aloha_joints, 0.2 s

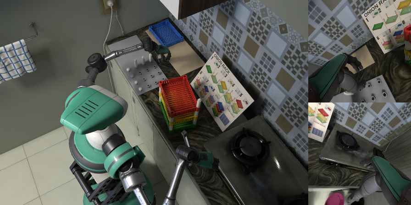R joints 122 105 -77 132 -101 100 -130, 341 -428 1143, 1 1 -100, 86 -51 0, 96, tips 15 -12 123, 21 106 124, 4 106 125, -13 107 122, -28 104 102. L joints 89 49 -63 86 64 -78 30, 631 251 1075, 1 -1 -100, -100 6 -1, 32, tips 14 -23 124, 24 -70 125, 7 -70 125, -10 -40 66, -21 -39 60. Torso joints 253. Base. Camera -124 -688 2438, 32 44 -84, 80 -60 -1
[1.552, 0.852, -1.100, 1.497, 1.122, -1.358, 0.522, 0.33, 0.014, -0.023, 0.124, 0.024, -0.070, 0.125, 0.007, -0.070, 0.125, -0.010, -0.040, 0.066, -0.021, -0.039, 0.060, 2.125, 1.841, -1.346, 2.300, -1.759, 1.746, -2.261, 1.00, 0.015, -0.012, 0.123, 0.021, 0.106, 0.124, 0.004, 0.106, 0.125, -0.013, 0.107, 0.122, -0.028, 0.104, 0.102, 0.253, 0.000, 0.000, 0.000]

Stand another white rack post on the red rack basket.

[1.537, 0.912, -1.134, 1.442, 1.115, -1.297, 0.505, 0.33, 0.015, -0.024, 0.124, 0.024, -0.070, 0.125, 0.007, -0.070, 0.125, -0.010, -0.041, 0.066, -0.021, -0.039, 0.060, 2.125, 1.840, -1.344, 2.299, -1.759, 1.747, -2.262, 1.00, 0.015, -0.012, 0.123, 0.021, 0.106, 0.124, 0.004, 0.106, 0.125, -0.013, 0.107, 0.122, -0.028, 0.104, 0.102, 0.253, 0.000, 0.000, 0.000]
